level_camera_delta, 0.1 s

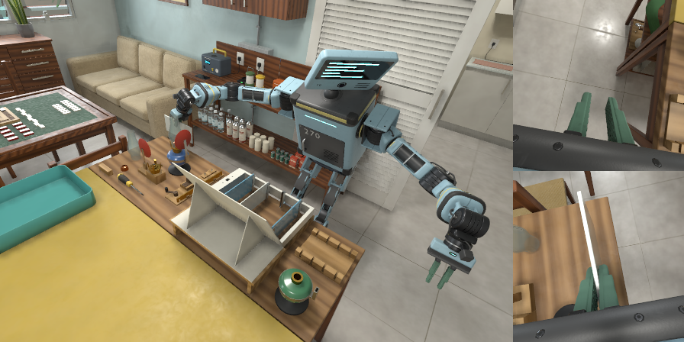R -391 759 1427, -37 89 28, 59 -1 80, 5. L 602 750 499, -28 89 -36, -78 1 63, 22. Base. Camera 942, 4 59 80, 100 -7 0

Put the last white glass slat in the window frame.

R502496500500500500495 L500500500 B500500500
